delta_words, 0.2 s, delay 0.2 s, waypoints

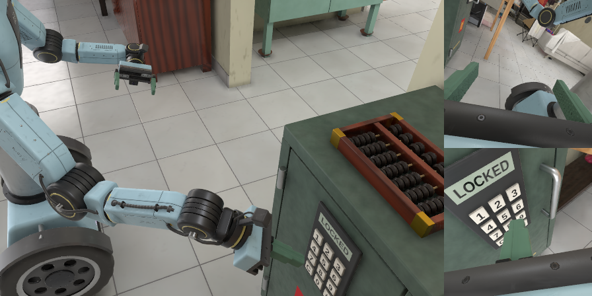R 143 641 403, 86 50 -12, -14 0 -99, 0. L -293 717 1112, 17 7 -98, -94 -29 -19, 110. Camera 1283, 0 66 75, 100 0 0

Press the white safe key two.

R right 41 down 5 away 12 tipaway 0 open 1 L right 0
